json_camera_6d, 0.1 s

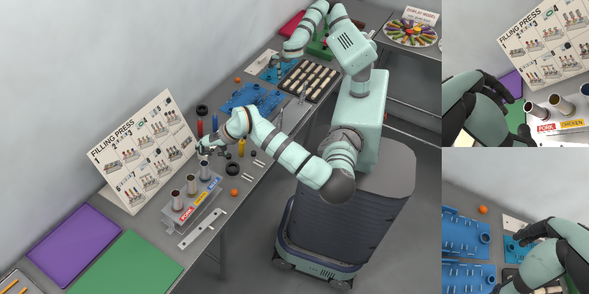R 244 -341 1623, 0 66 75, -32 -71 63, 78, tips 12 -6 105, 20 85 106, 5 85 106. L -28 28 1112, 0 67 75, 99 8 -7, 21, tips 14 -16 90, 14 -62 92, 5 -37 63. Base. Camera 1181, 0 -67 -75
{"right": {"position": [0.244, -0.341, 1.623], "rotation": [-0.948, 0.235, -0.214, -0.318, -0.710, 0.629], "gripper": 0.078, "thumb": [0.012, -0.006, 0.105], "index": [0.020, 0.085, 0.106], "middle": [0.005, 0.085, 0.106]}, "left": {"position": [-0.028, 0.028, 1.112], "rotation": [0.112, -0.742, 0.661, 0.994, 0.083, -0.075], "gripper": 0.021, "thumb": [0.014, -0.016, 0.090], "index": [0.014, -0.062, 0.092], "middle": [0.005, -0.037, 0.063]}, "base": [0.000, 0.000, 0.000]}

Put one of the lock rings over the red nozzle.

{"right": {"position": [0.252, -0.356, 1.645], "rotation": [-0.951, 0.230, -0.207, -0.309, -0.712, 0.631], "gripper": 0.078, "thumb": [0.012, -0.006, 0.105], "index": [0.020, 0.085, 0.106], "middle": [0.005, 0.085, 0.106]}, "left": {"position": [-0.028, 0.027, 1.112], "rotation": [0.112, -0.741, 0.662, 0.994, 0.084, -0.074], "gripper": 0.021, "thumb": [0.014, -0.016, 0.091], "index": [0.014, -0.062, 0.092], "middle": [0.005, -0.037, 0.063]}, "base": [0.000, 0.000, 0.000]}
